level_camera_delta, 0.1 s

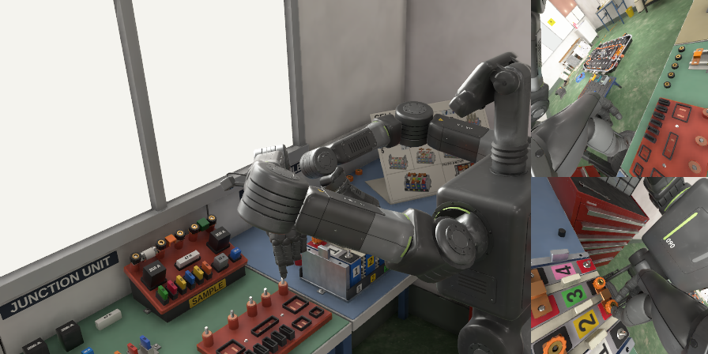R 189 732 1227, 0 100 0, 97 0 -23, 1, tips 15 35 124, 16 58 125, 6 44 74, -10 40 66, -21 39 59. L -20 670 1012, 0 100 0, -17 0 99, 20, tips 15 -22 124, 15 -71 126, 7 -43 74, -10 -40 66, -22 -39 59. Base. Camera 1724, -3 41 91, 100 8 0

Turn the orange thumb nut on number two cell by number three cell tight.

R500504500500500500499t500500500i500500500m500500500r500500500l500500500 L500500499500500500501t500500500i500500500m500500500r500500500l501500499 B500500500
